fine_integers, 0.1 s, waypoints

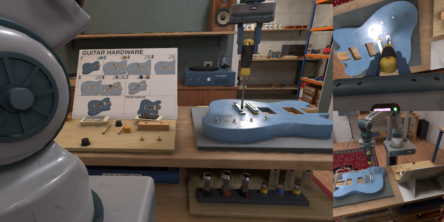R 523 -348 1118, -1 -1 -100, 15 99 -1, 31. Camera -96 -152 1134, 95 7 -31, 7 -100 -2
52271,-34766,111794,-2430,-31252,111,3111

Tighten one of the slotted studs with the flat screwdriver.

52101,-35179,112194,8400,-30245,-75,2173
